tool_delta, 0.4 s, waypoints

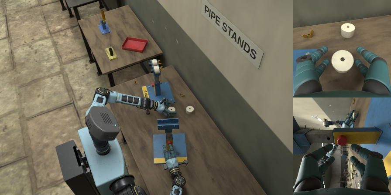R 0 1492 817, -24 1 97, 0 100 -1, 41, tips 18 -29 131, 19 28 131, -19 29 131, -19 -28 131. L 49 1582 1181, 83 54 12, 15 0 -99, 67, tips 18 42 131, 19 -41 131, -19 -42 131, -19 42 131. Base. Camera 2375, -6 77 63, 100 8 0

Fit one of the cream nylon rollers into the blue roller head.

R500500500500500500499t500500500i500500500m500500500r500500500 L500500500500500500483t500492500i500509500m500509500r500491500 B500500500
